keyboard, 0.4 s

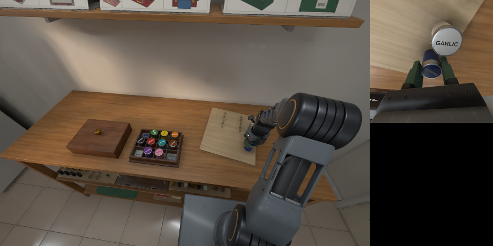R 355 629 410, 1 100 0, 98 -1 21, 41. Base. Camera 1569, 0 75 66, 100 0 0

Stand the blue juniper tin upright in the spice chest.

> a1 r18 x10
